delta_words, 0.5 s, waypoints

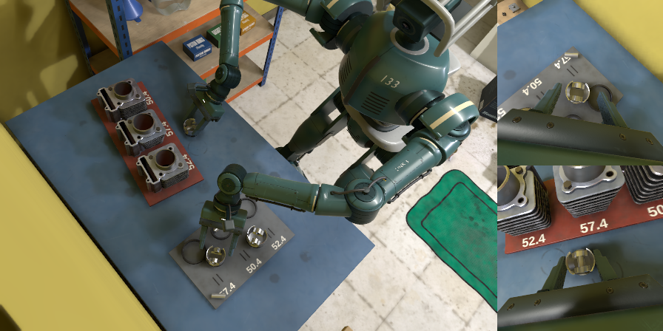R -54 1031 693, -49 81 -32, -54 1 84, 49. L 40 988 286, -12 82 -56, -97 1 22, 68. Base. Camera 1866, 11 87 47, 99 -13 0

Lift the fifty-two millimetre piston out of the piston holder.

R down 2 tipaway 0 open 19 L left 2 down 1 near 3 ccw 3 tipleft 1 open 3 B500500500
